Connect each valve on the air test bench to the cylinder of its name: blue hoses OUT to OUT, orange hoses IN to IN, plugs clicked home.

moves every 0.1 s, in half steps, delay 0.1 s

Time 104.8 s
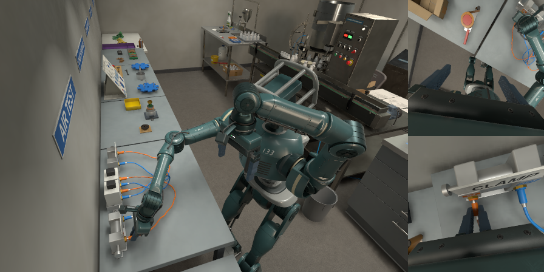C535 R440729383460591486467500594012e476665464 L530619375500600499441501581110e600590374

R457498492499500506500
R459498494
R465498495497502508500
R463498496
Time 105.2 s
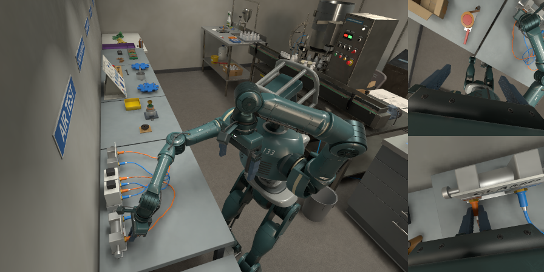C535 R438729383461591487467499594012e477666462 L531618375500600499441501581110e600590374

R465500495
R478500498
R490500501497502506500
R498500502498502504500
R502500504
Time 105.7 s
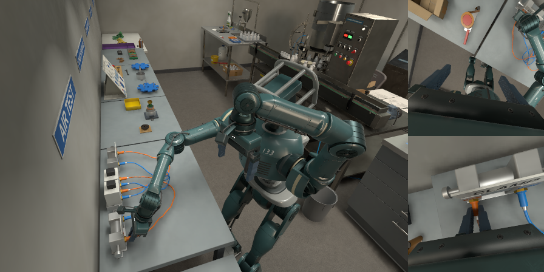C535 R438729383460590486467500594012e476666463 L530619374500600499441501581110e600590374

R504500504
R504500504500500500500
hold
hold
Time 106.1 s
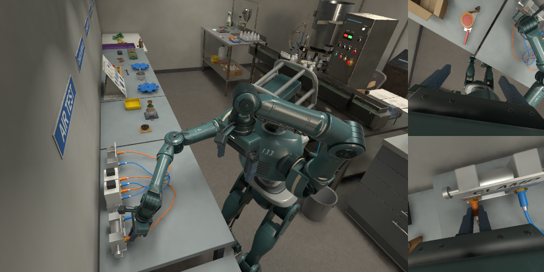C535 R438729383459590486467500594012e476666464 L529619374500600499441501581110e600590374

hold
R504500504500502500516
hold
hold
hold
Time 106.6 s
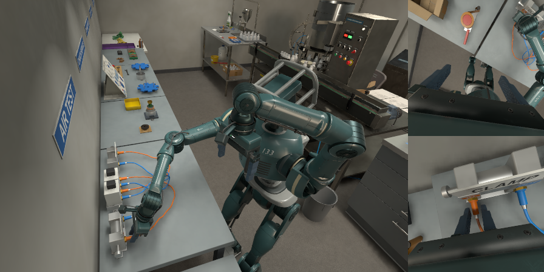C535 R439729383459590485467500594028e476666464 L530619375500600499441501581110e600590374

R502490500
R508470503
R523448506
R539432512
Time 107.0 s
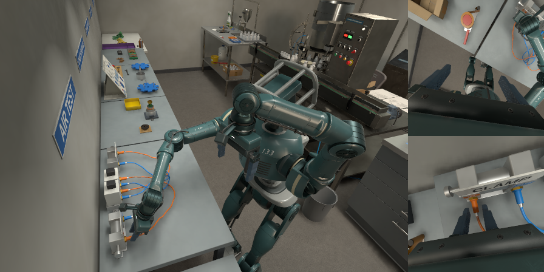C535 R440725384459590486467500594028e475664465 L530619374500600499441501581110e600590374

R560428518
R577436525
R585448526e492460525
R583456526e496462519
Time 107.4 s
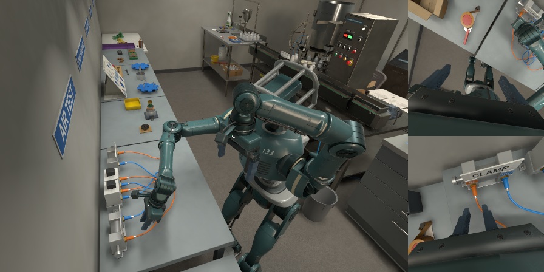C535 R452713387458590486467500594028e473656470 L530619375500600499441501581110e600590374

R570466521
R552478515500500498500
R531486509
R515496505
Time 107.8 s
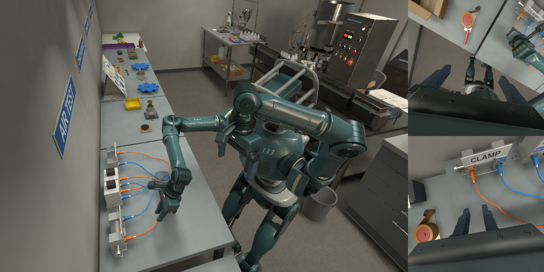C535 R467705392459590485467500594028e472650473 L530619374500600499441501581110e600589374

hold
hold
hold
hold
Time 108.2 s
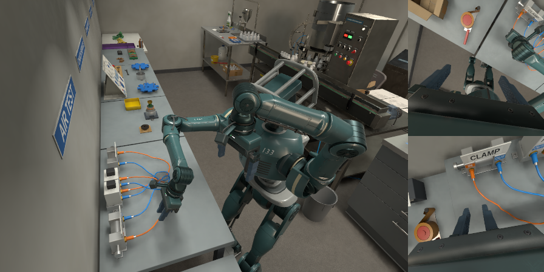C535 R468705393459590486467500594028e472649474 L530619374500600499441501581110e600589374

hold
hold
hold
hold
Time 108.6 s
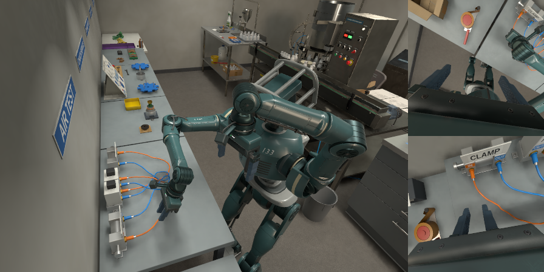C535 R468705393459590486467500594028e472649474 L530619375500600499441501581110e600589374

done
